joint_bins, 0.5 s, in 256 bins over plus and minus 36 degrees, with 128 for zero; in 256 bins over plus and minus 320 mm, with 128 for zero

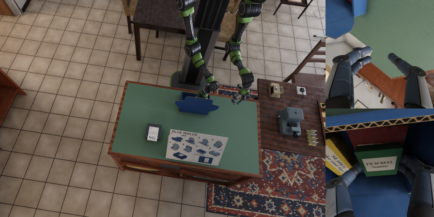R joints -44 21 52 -40 -91 -34, 502 43 40, 32 0 -95, -1 100 0, 73, tips 0 -45 145, 12 46 146, -12 46 146. L joints 17 -3 108 -12 -87 -78, 519 311 192, 50 -32 -80, -25 83 -49, 36, tips 0 27 146, 12 -26 147, -12 -25 146. Torso joints 789. Base. Camera 1424 -253 1797, -43 -1 -90, -13 99 5

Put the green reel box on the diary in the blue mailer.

128 127 130 128 128 127 118 128 128 128 128 128 128 128 128 128 127 129 128 128 127 128 72 128 128 128 128 128 128 128 128 128 128 128 128 128
